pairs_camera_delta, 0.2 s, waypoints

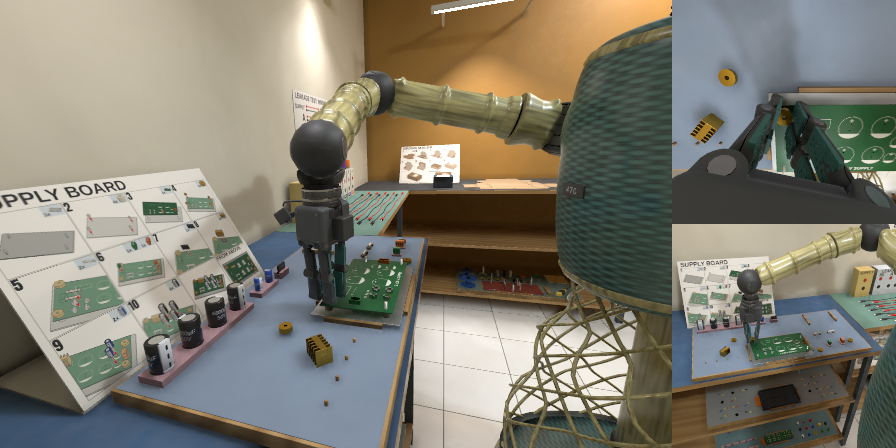R -15 109 537, 5 97 25, 58 -23 79, 17. Base. Camera 300, -5 -97 -24

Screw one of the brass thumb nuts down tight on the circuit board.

position x=+1 y=-1 z=+0 rotation rx=+1.1 ry=+24.1 rz=+6.5 grip=-5 | base forward=+0 left=+0 turn_left=+0.0
